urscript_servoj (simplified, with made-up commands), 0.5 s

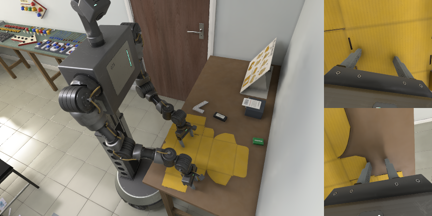R joints 9 -3 -8 75 15 -68 -1, 511 -220 795, 26 -3 -96, -9 -100 1, 39. L joints 0 -3 -33 84 16 -70 -6, 411 51 797, 24 -10 -96, -39 -92 0, 91. Torso joints 944. Base. Camera 619 -680 1944, -29 62 -73, 95 30 -13
right: servoj([0.1507, -0.0471, -0.1417, 1.3057, 0.2623, -1.1936, -0.0252])
right: rq_move(164)
left: servoj([0.0003, -0.0578, -0.5705, 1.4651, 0.2725, -1.2229, -0.1019])
left: rq_move(43)
set_torso([0.944])
set_base([0.000, 0.000, 0.0000])

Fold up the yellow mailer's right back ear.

right: servoj([0.1242, -0.0378, -0.2339, 1.4706, 0.3217, -1.2828, -0.0174])
right: rq_move(162)
left: servoj([0.0007, -0.0650, -0.5564, 1.4390, 0.2596, -1.1998, -0.1019])
left: rq_move(42)
set_base([0.000, 0.000, 0.0005])
